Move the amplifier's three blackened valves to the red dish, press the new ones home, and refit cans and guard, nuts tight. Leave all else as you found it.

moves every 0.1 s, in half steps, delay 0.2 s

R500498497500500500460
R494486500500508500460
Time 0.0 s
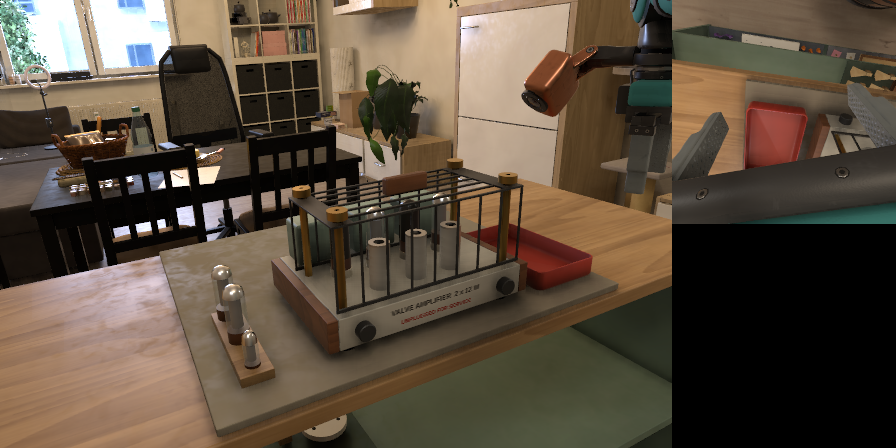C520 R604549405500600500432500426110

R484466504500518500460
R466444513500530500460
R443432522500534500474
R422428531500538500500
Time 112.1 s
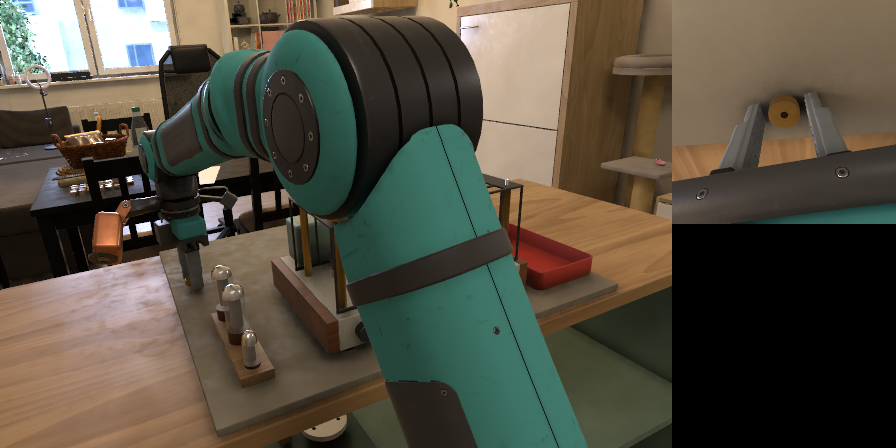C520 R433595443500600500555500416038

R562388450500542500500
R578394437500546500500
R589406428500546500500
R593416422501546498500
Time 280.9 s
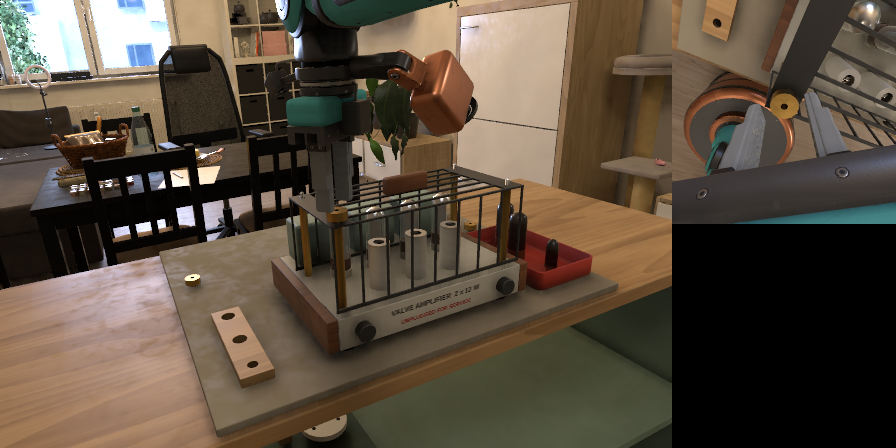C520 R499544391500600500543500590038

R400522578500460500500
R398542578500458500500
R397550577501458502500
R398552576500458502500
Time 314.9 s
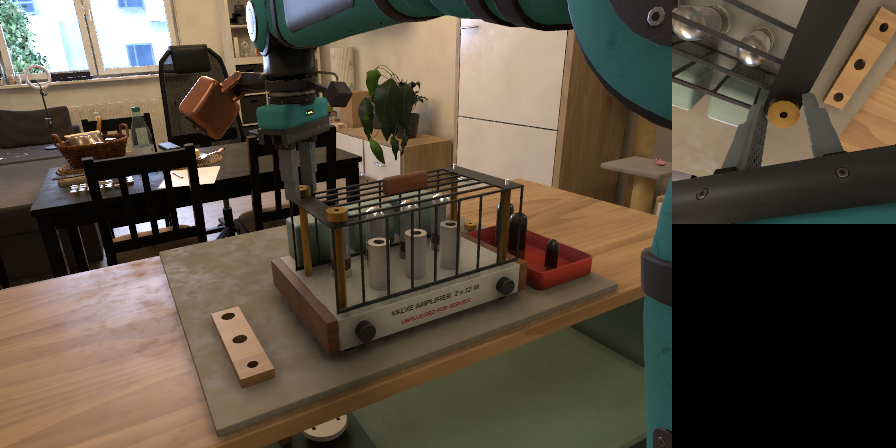C520 R488551417500600500472500404034

R500496496500350500500
R500496498500350500500
R499498497498350499500
R500498497498356499500
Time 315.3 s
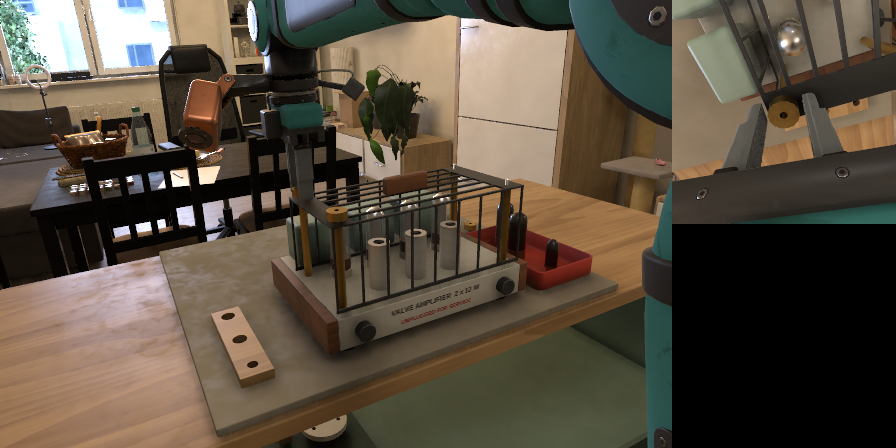C520 R488551417500600500553500415034

R500498497499396498500
R501498497500440500500
hold
hold
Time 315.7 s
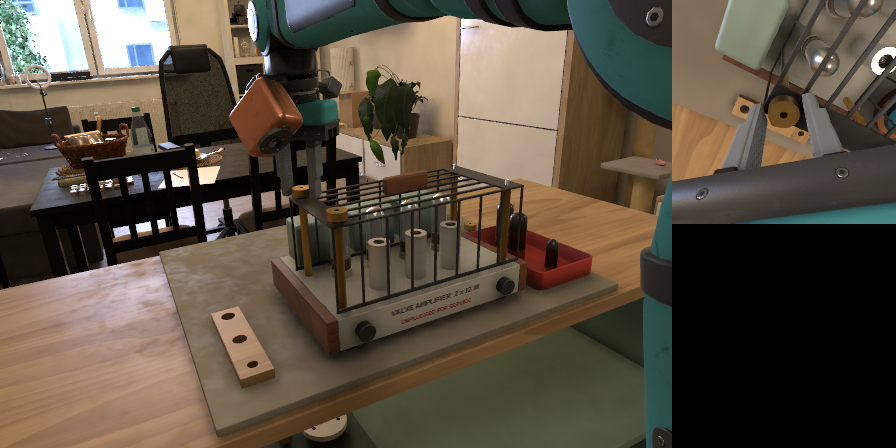C520 R488551417500600500596500471034

hold
hold
R499496496500546500478
R499496496500592500500
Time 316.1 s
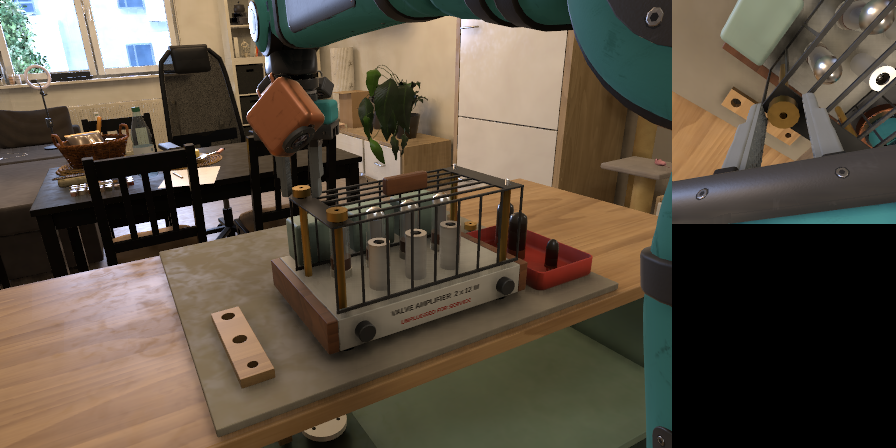C520 R488551417500600500597500477034

R499496496500630500500
R501496497500644500500
R501496497500648500500
R500498497500650500500
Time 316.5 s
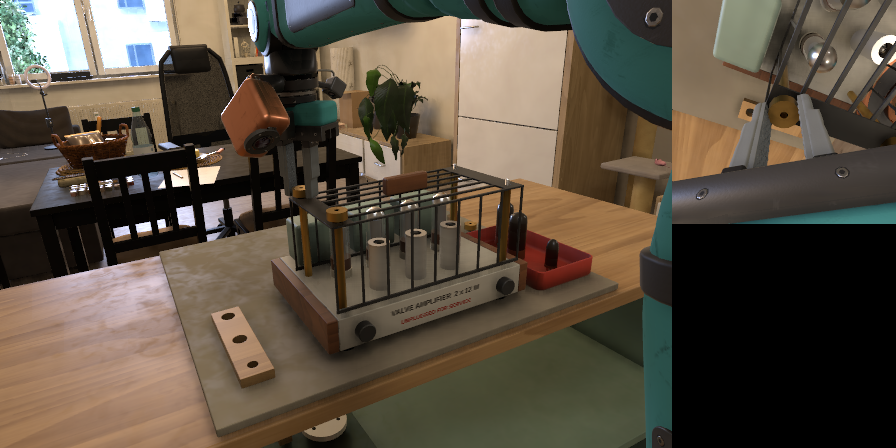C520 R488551417500600500576500435025

R499498497500650500500
R501498498500650500500
R501498496500650500500
R500498496500648500500
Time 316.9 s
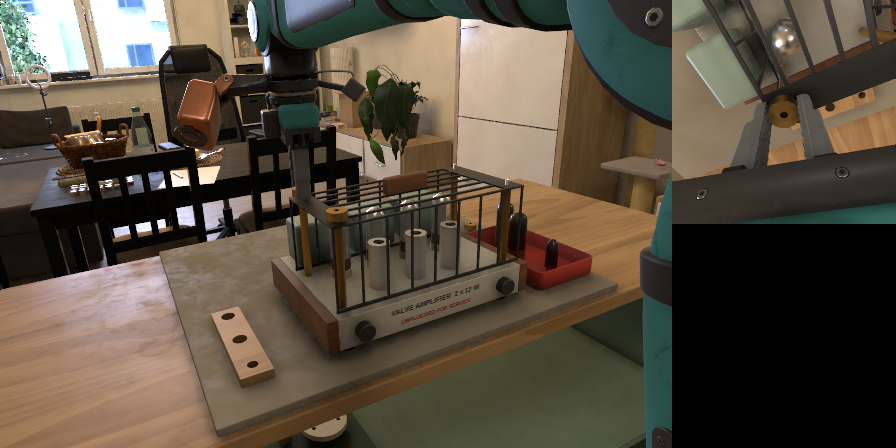C520 R488551417500600500504500400025

R499498496500648500500
R501498497500648500500
R500498497500650500500
R500498497500650500500
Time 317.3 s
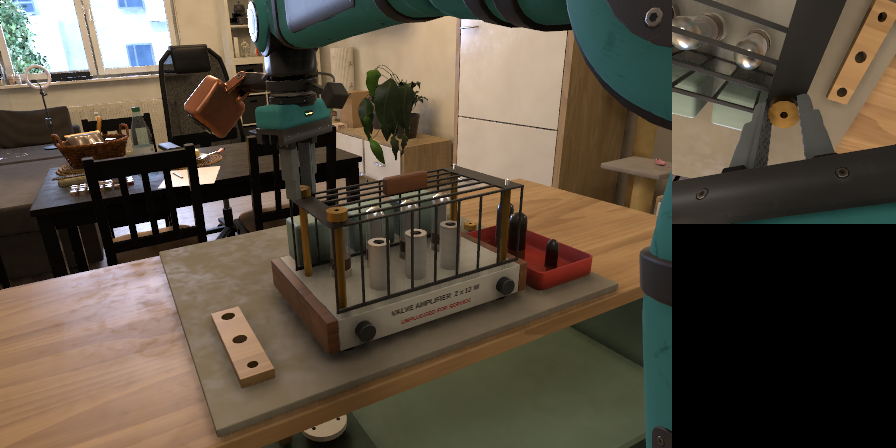C520 R488551417500600500429500429025

R499498497500650500500
R501498496500648500500
R500498496500648500500
R499498496500648500500
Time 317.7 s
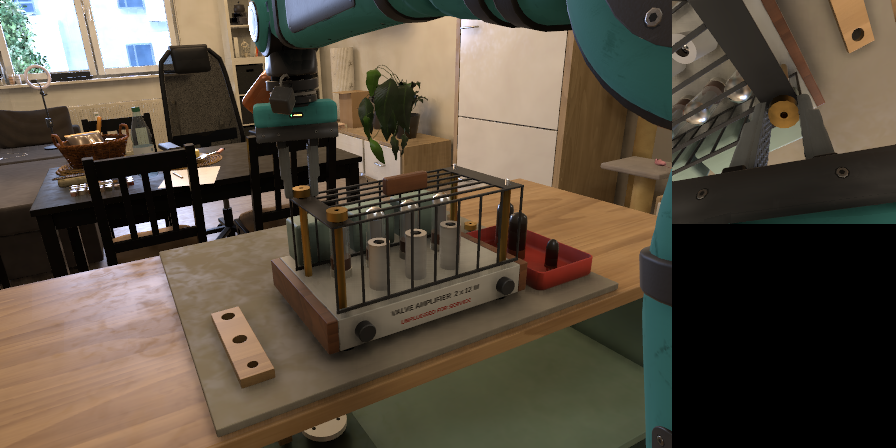C520 R488551417500600500400500504025

R501498497500650500500
R501498497500642500500
R500498497500604500500
R500498497500560500500
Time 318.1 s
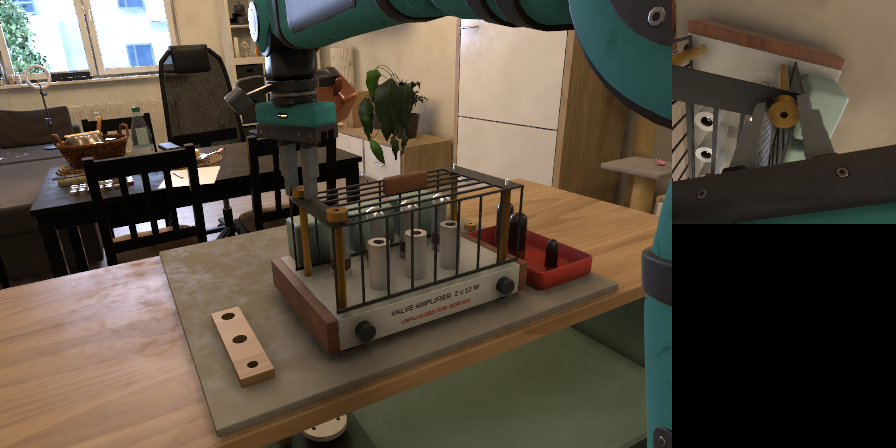C520 R488551417499600500435500576025

hold
hold
hold
hold
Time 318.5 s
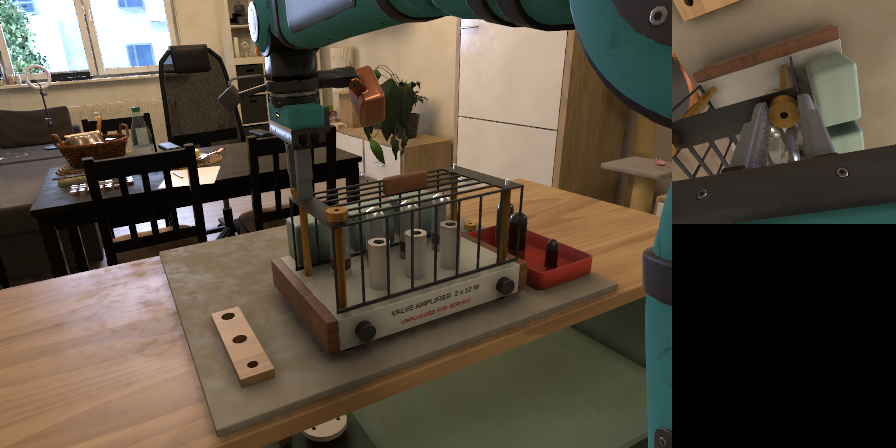C520 R488551417500600500464500593026

R501498498500504500512
hold
hold
hold
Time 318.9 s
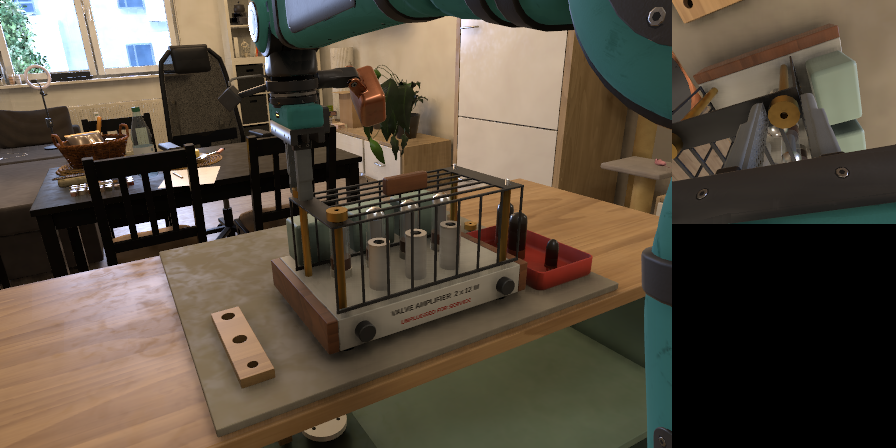C520 R488551417500600500465500594038

R501482496500496500500
R501456496500490500500
R514438514500480500500
R536434539500470500500
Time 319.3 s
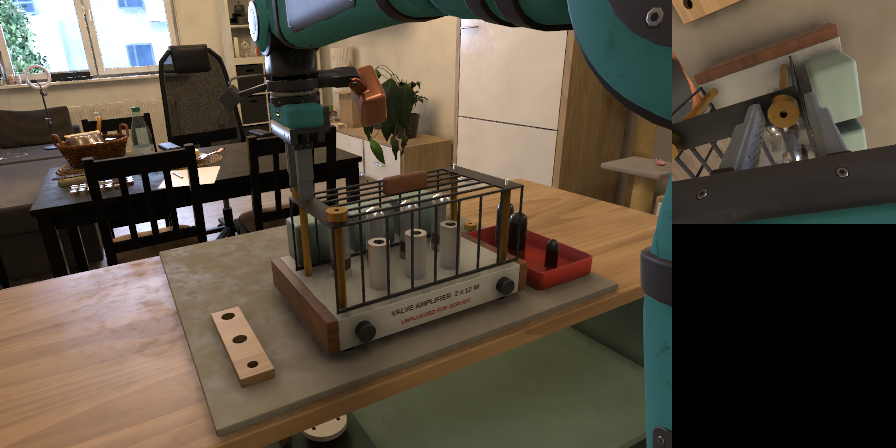C520 R488549417500600500464500593038

R561458568500462500500
R578488589500456500500
R586516598500456500500
R589534601501456498500
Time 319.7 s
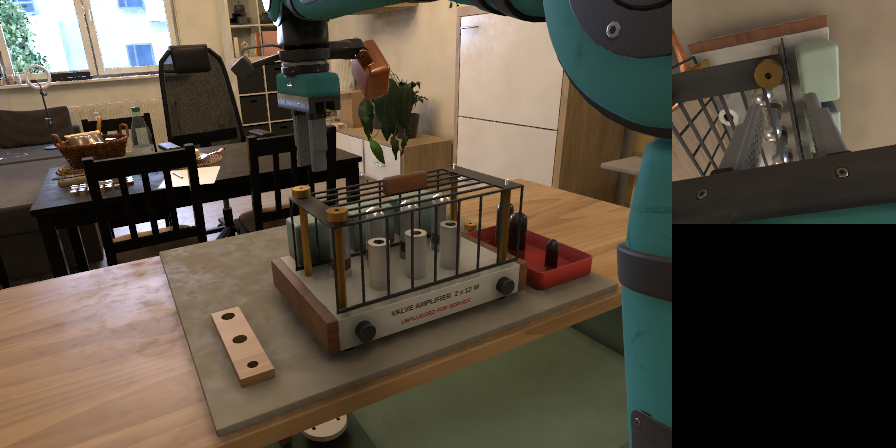C520 R496541425500600500448500585038

R590542602501456498500
R590546602503456500500
R589546601501456501500
R590546603501456501500
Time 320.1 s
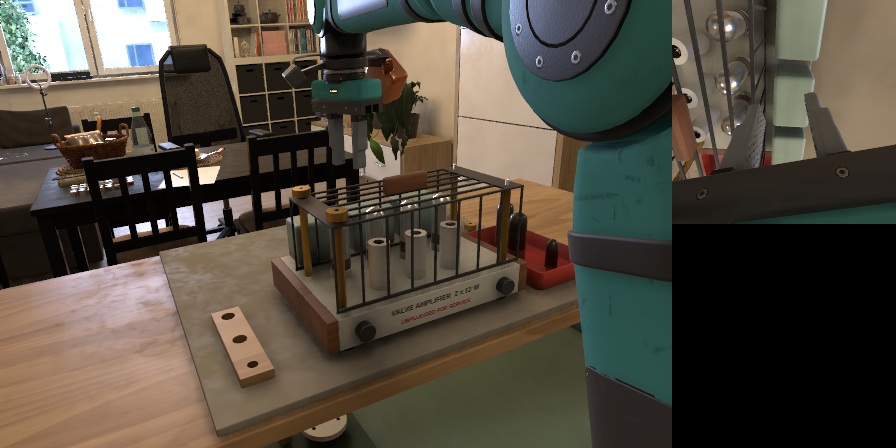C520 R510548442500600499428500570038

R589546603502456499500
R590544603502456499500
R590544601502456499500
R589544601502456499500
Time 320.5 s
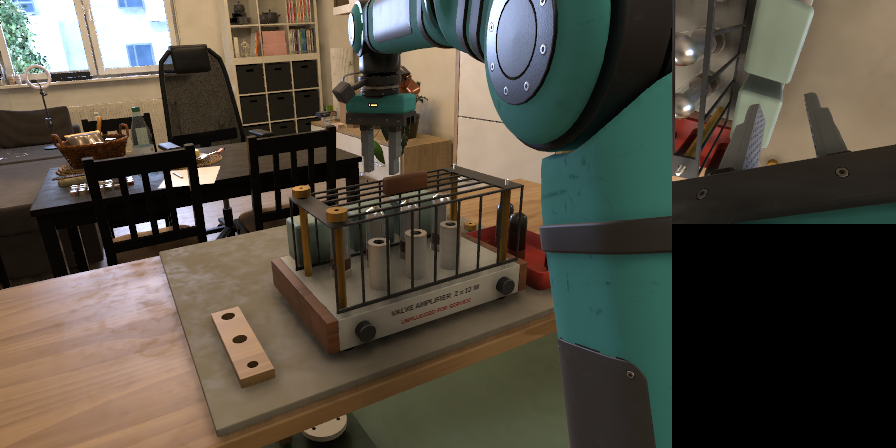C520 R524555459500600499413500550038

R589546601502456499500
R589546601502456499500
R590546602500456500500
R590546601500456500500
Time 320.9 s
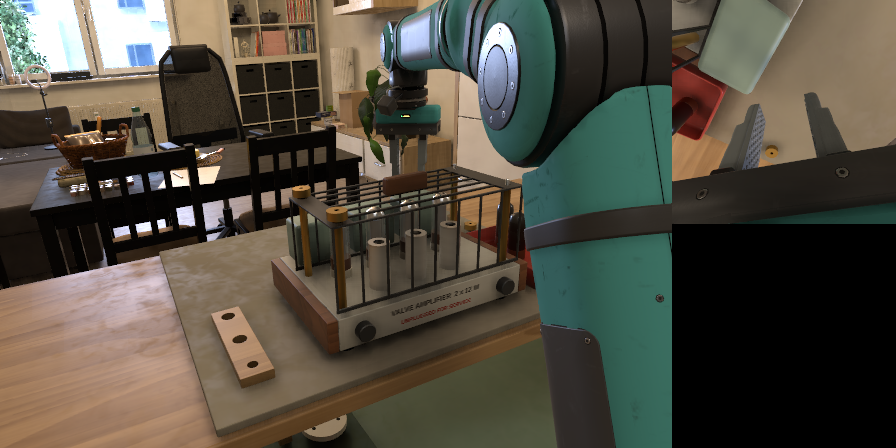C520 R538563475500600500404500527038

R588548601500456500500
R589550599502456500500
R584558594502456500500
R577568585502456500500
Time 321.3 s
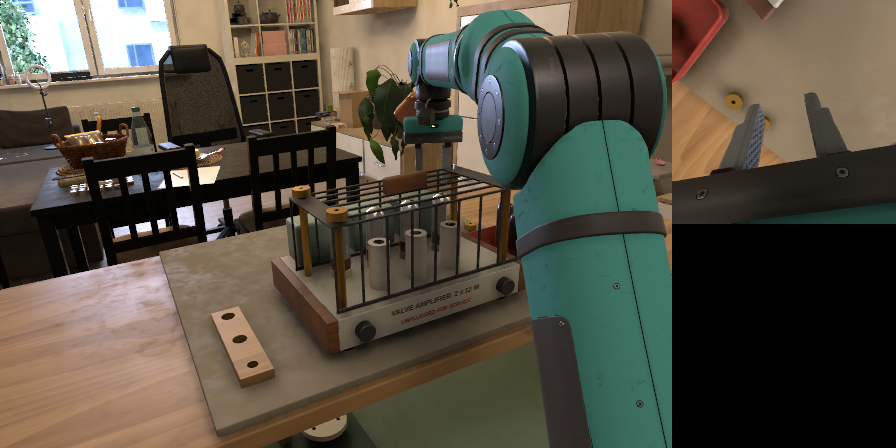C520 R552571492500600499400500503038

R562574570500456500500
R542574546500456500500
R524558526500464500500
R510534508502476500500
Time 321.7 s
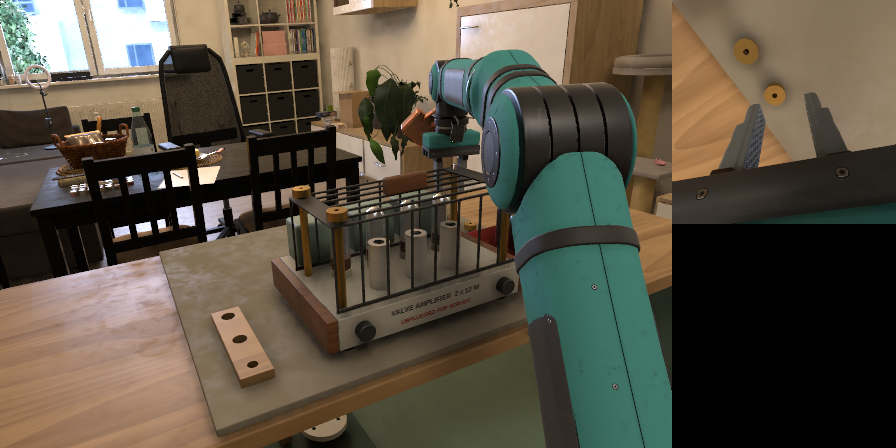C520 R563582504500600499402500479038

hold
hold
hold
hold
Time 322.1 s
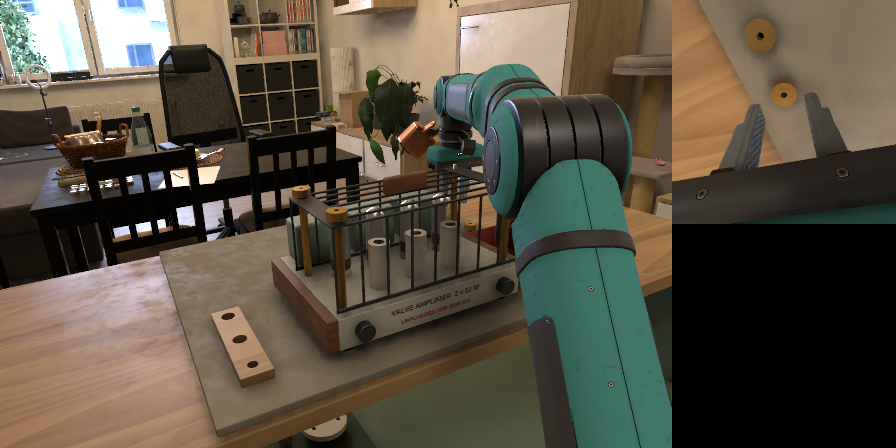C520 R564587506500600500405500468038

R501510498500490500500
R501522498500478500500
R501534498500470500500
R499536497500466500500
R499532497500466500500
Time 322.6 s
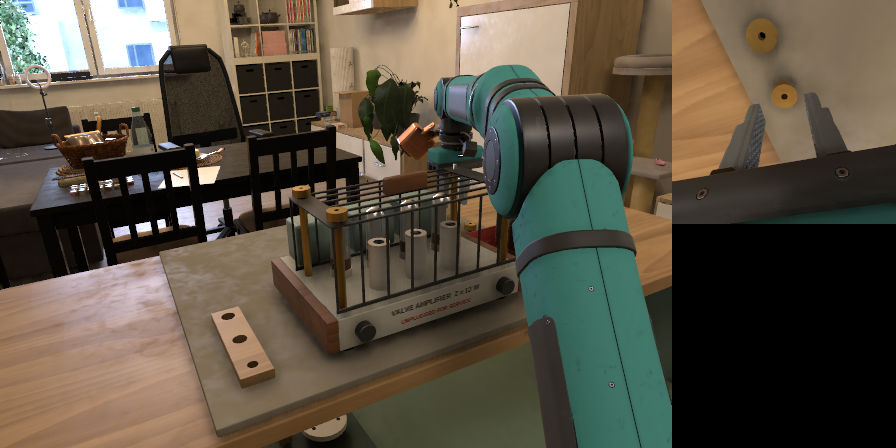C520 R564589506500600500407500462038

R499526497500466500500
R501520498501476498500
R501516498
R499510497
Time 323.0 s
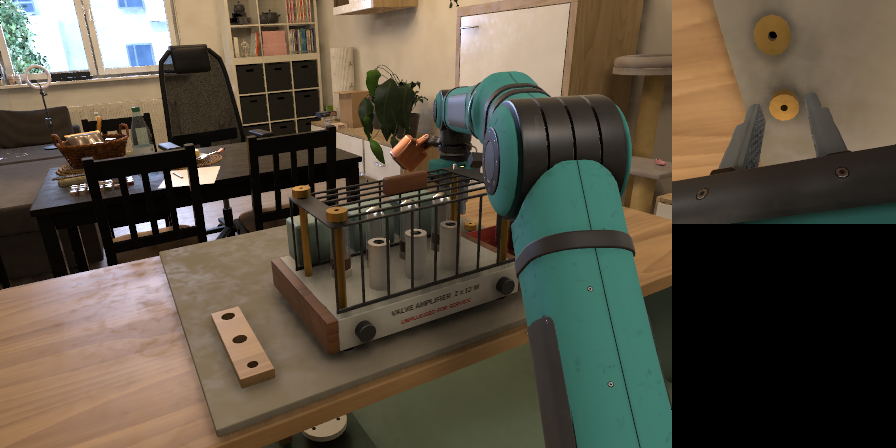C520 R564595506500600500416500446038

R499504497500498500500
hold
hold
hold
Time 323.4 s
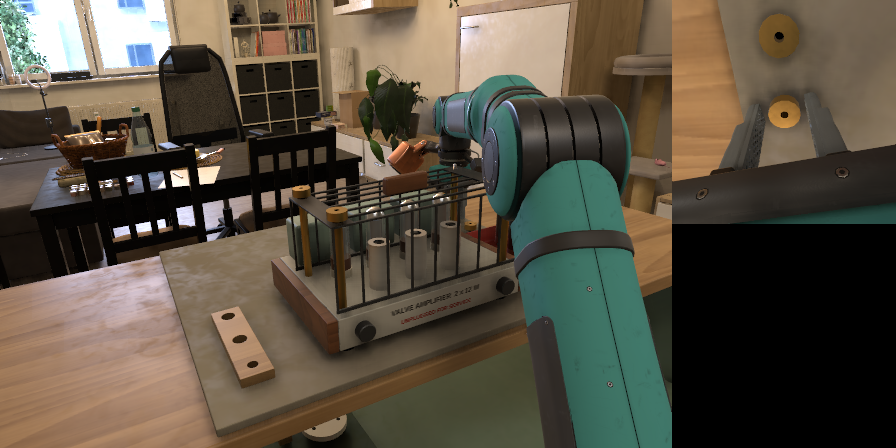C520 R564597506500600500418500442038

R500496497500500500462
hold
hold
hold
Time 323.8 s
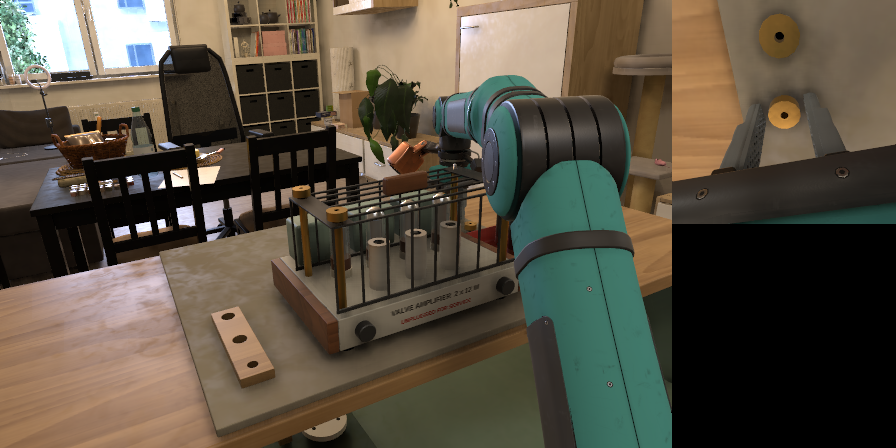C520 R564597506500600500418500442026

R501492496
R501474496502490501500
R498450489502480501500
R495422469502468501500
R489402446500462500500
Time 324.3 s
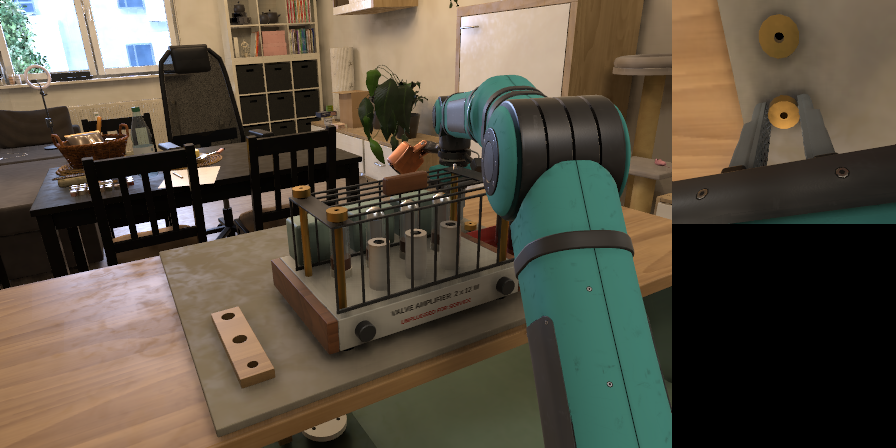C520 R564596506500600500420500440026

R484392423500458500500
R479388409500456500500
R478392400500454500500
R476394395498454501500
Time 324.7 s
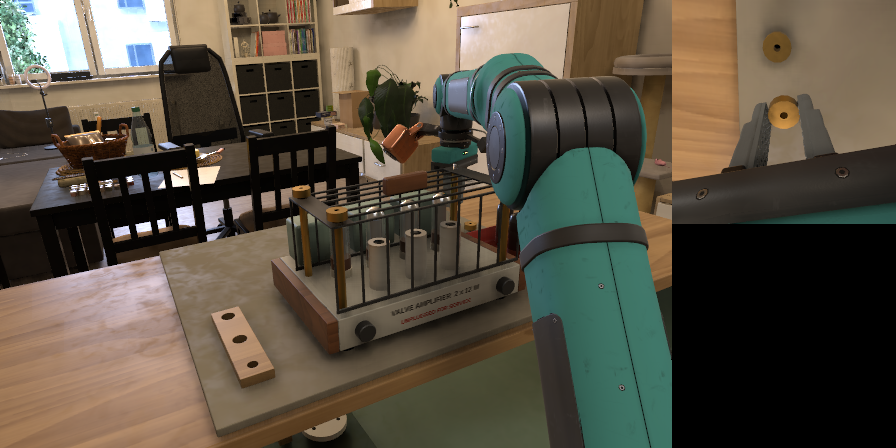C520 R562581498500600500434500425026

R475394394498454501500
R476394394498454501500
R477394394500454500500
R478394394500454500500
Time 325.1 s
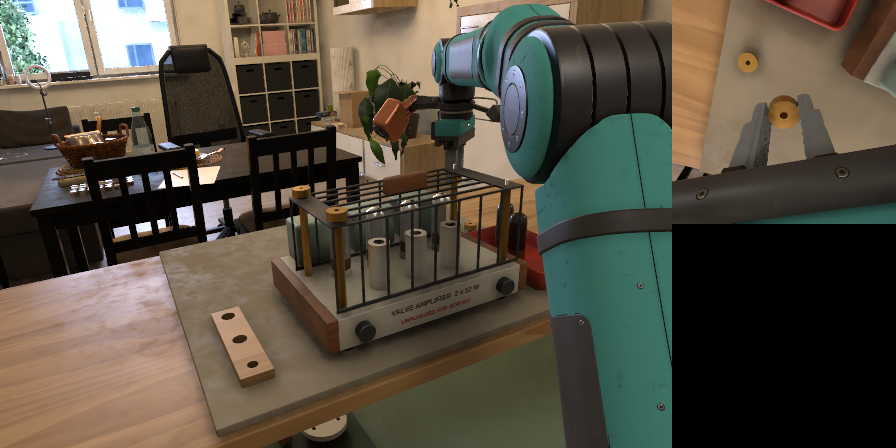C520 R558565482500600500455500411026

R476394393500454500500
R475396393498454501500
R476404391498454500500
R475420393498454500500
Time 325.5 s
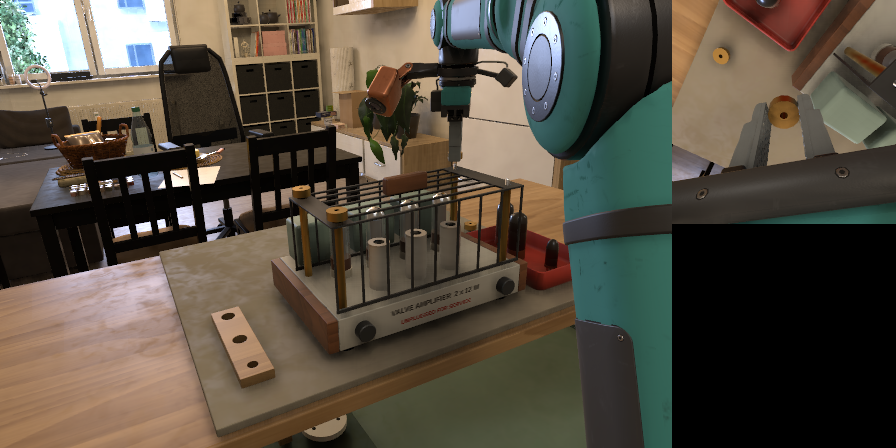C520 R555549465500600501479501402026

R480458412500456500500
R485496435500450500500
R493516462498428500500
R498514482498402500500
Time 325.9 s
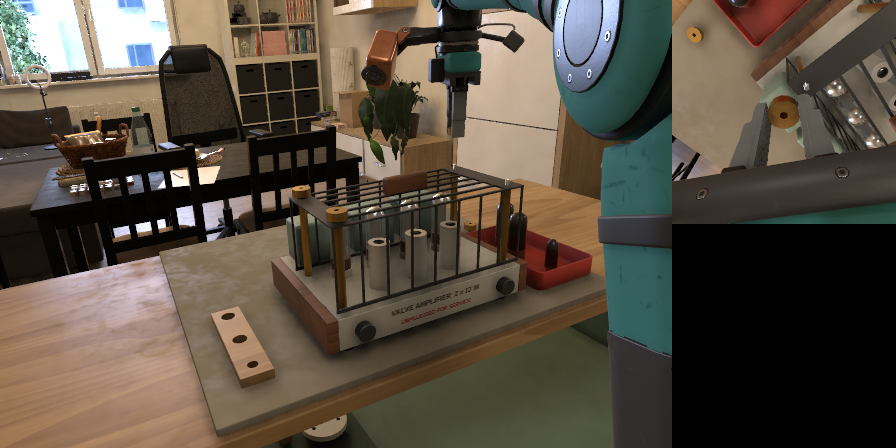C520 R551538450500600501505501400026

R499504492500380500500
R499498496500370500500
R500496496501366498500
R500496497501372498500
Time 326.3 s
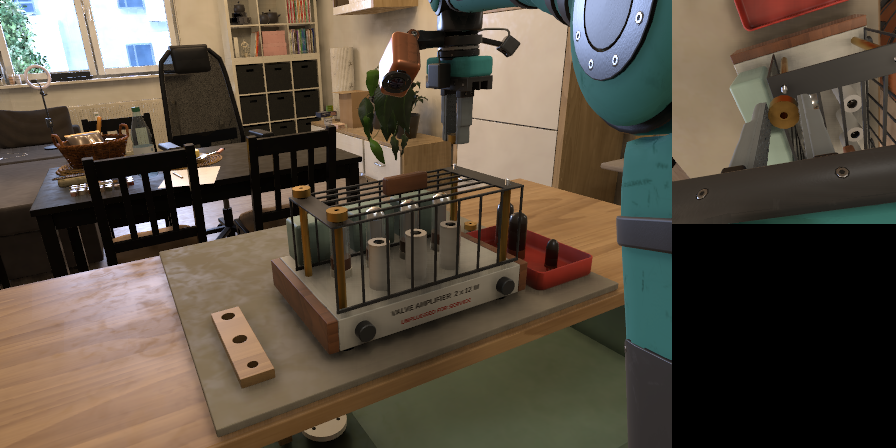C520 R550540447499600500555500416026

R500496497500408500500
R501496497500448500500
hold
hold
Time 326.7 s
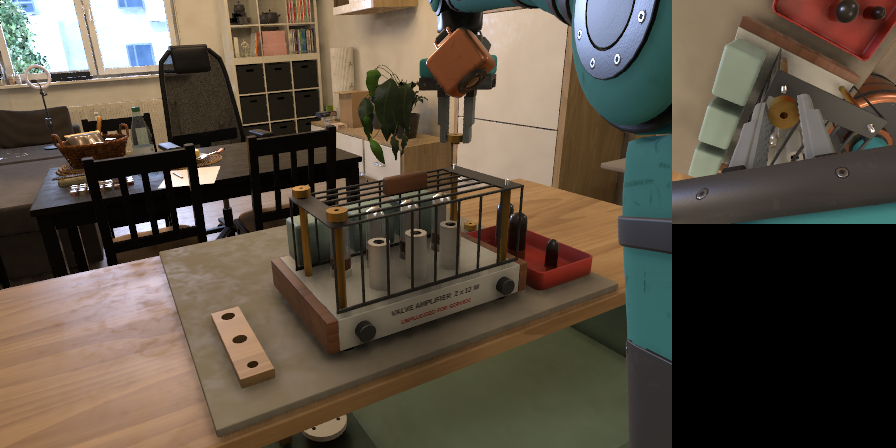C520 R550540447500600500594500466026

hold
hold
R499512498
R499526498
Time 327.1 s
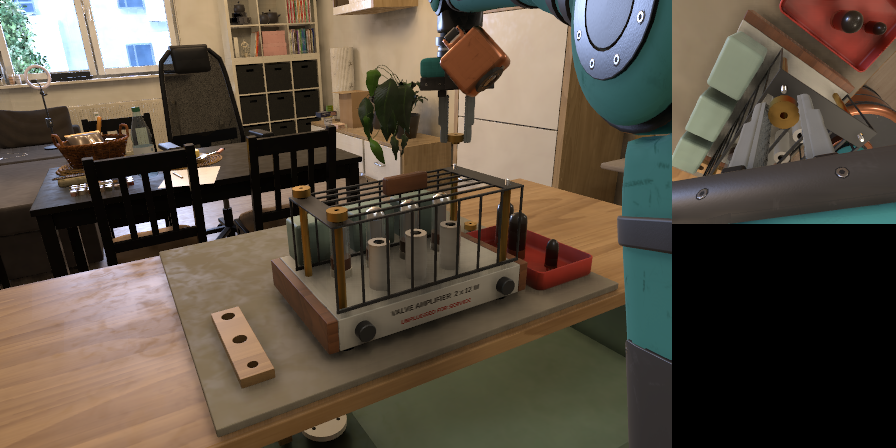C520 R551540447500600500596500470026

R499536496
R501534496
R501528496
R501520497
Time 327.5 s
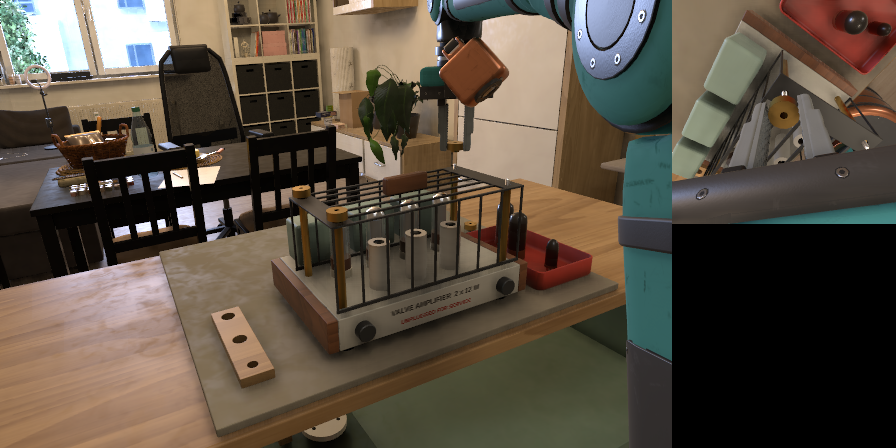C520 R550545447500600500595500470026

R499516498
R499512498
R499510496
R501508496500506500500
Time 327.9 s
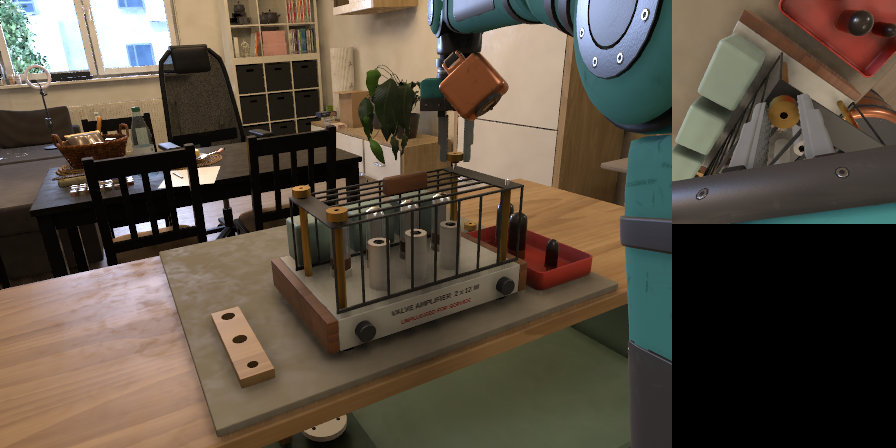C520 R550549447500600500595500470026

R501504496500546500500
R501502497500590500500
R501500497500626500500
R501500497500642500500
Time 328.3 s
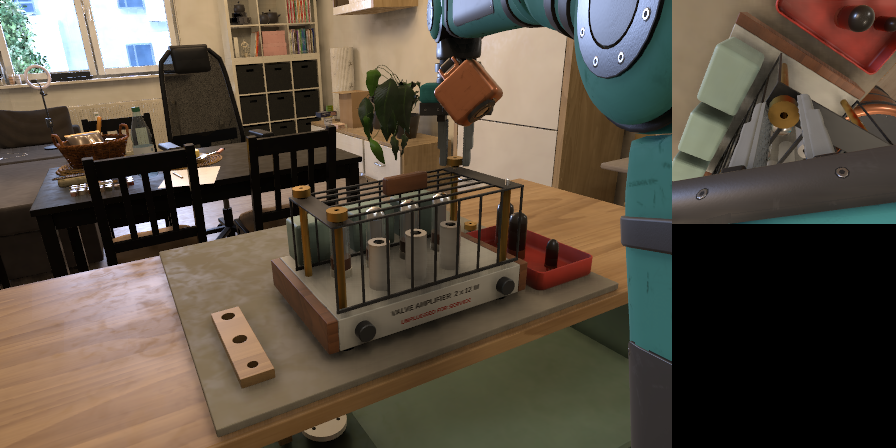C520 R550550446500600500588500453026

R500500497500646500500
R500500497500648500500
R499500497500650500500
R501500498500650500500
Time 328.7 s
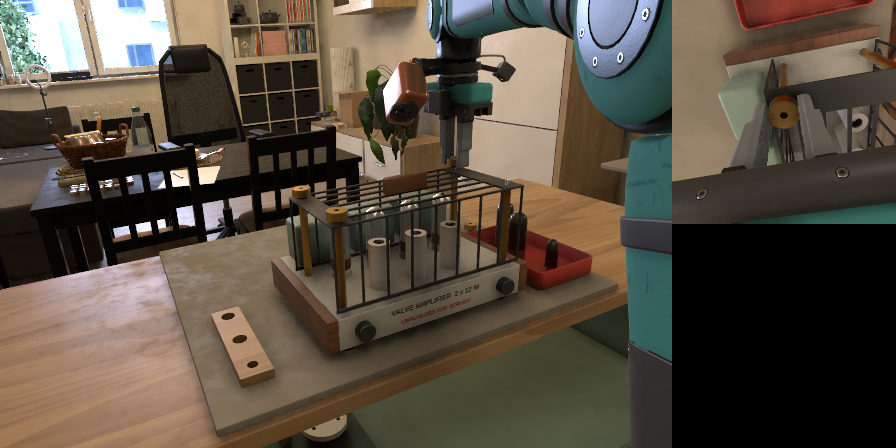C520 R550550447500600500529500404026

R500500498500650500500
R500500498500650500500
R501500497500650500500
R501500497500650500500
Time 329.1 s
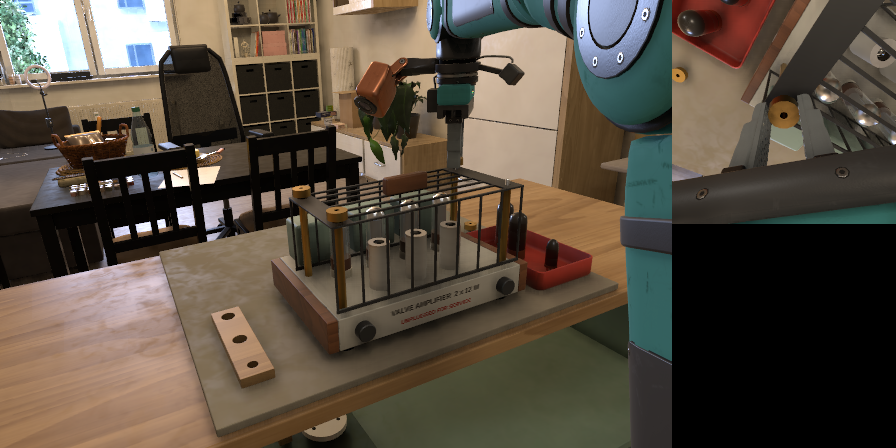C520 R550550447500600500449500414026

R500498497500648500500
R500498497500648500500
R499498497500650500500
R500498498500650500500
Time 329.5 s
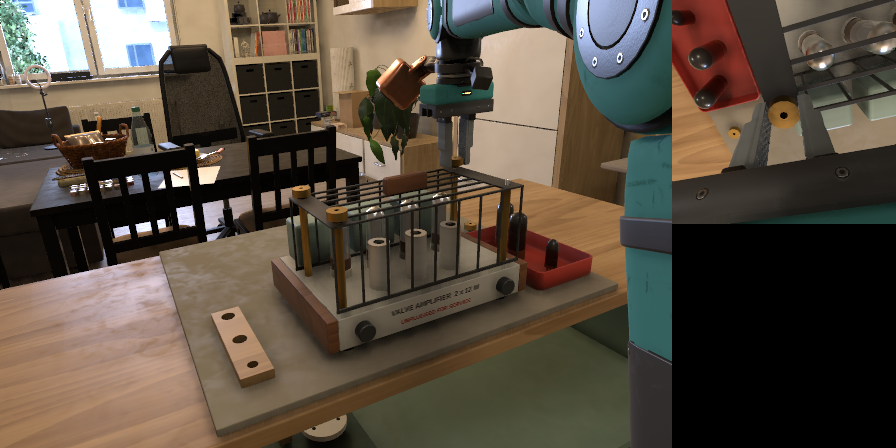C520 R550550447500600500402500479026

R500498498500650500500
R500498498500648500500
R499498498500648500500
R500498497500648500500
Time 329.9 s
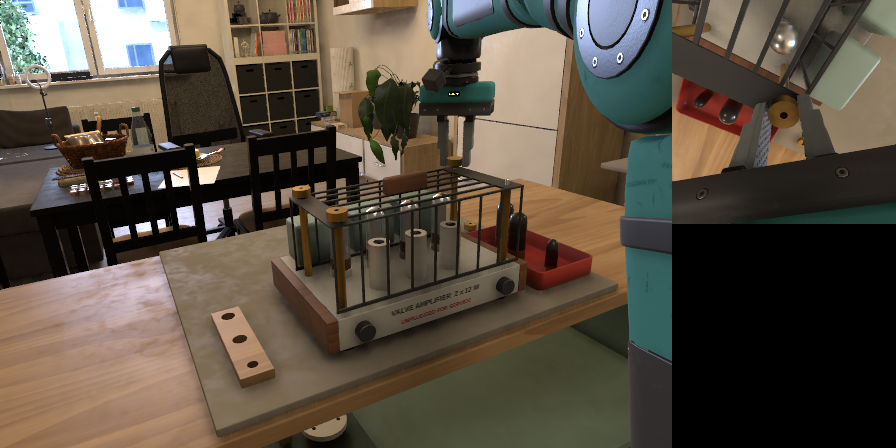C520 R550550447500600500418500558026

R500498497500650500500
R499498497500650500500
R501498498500650500500
R500498498500648500500
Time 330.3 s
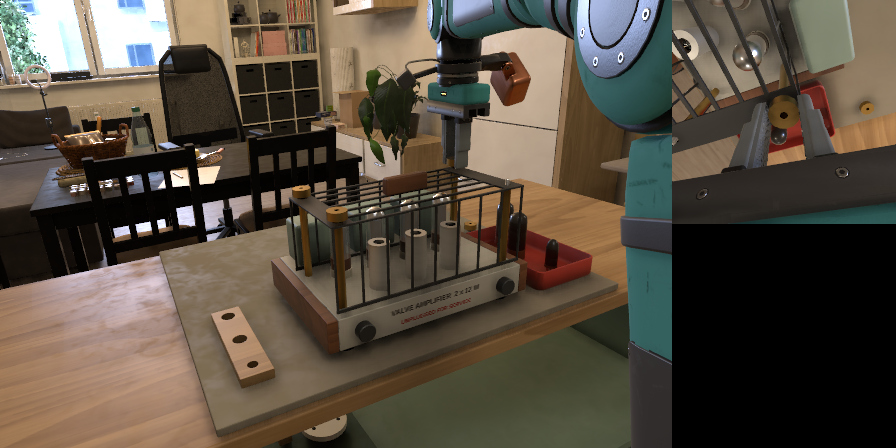C520 R550550447500600500487500599026

R500498498500648500500
R499498498500648500500
R501498497500650500500
R500498497500642500500
